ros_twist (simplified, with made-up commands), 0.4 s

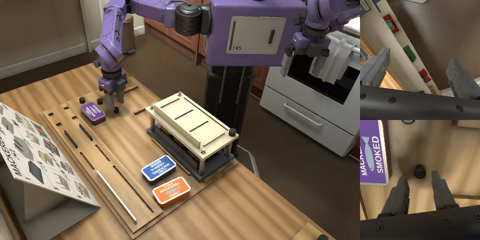R 255 -516 54, 0 0 -100, -80 60 0, 38. L 345 96 258, 0 0 -100, 0 100 0, 94. Base. Camera 1132 -341 757, -74 6 -67, 4 100 4

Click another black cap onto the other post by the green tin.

right_twist: {linear: {x: -0.002, y: 0.000, z: -0.058}, angular: {x: 0.02, y: -0.01, z: -0.02}}
right_gripper: {position: 0.038}
left_twist: {linear: {x: 0.000, y: 0.000, z: 0.000}, angular: {x: 0.00, y: 0.00, z: 0.00}}
left_gripper: {position: 0.094}
cmd_vel: {linear: {x: 0.000, y: 0.000}, angular: {z: 0.000}}
